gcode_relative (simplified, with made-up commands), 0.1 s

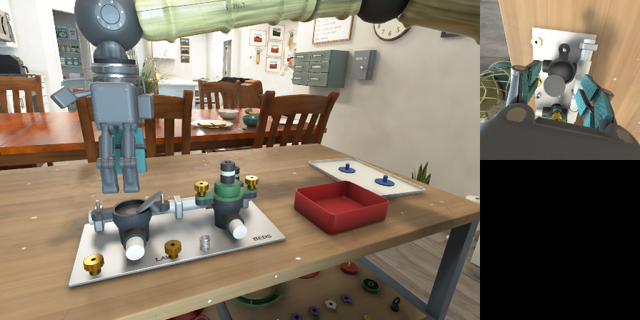R 670 346 938, 0 0 -100, 92 -38 0, 72. Camera 221 424 1105, 79 -53 -31, -55 -83 4

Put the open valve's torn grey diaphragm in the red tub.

G91 G1 X-2.3 Y-4.0 Z-0.3 A0.0 B-0.1 C-4.2 S72.2
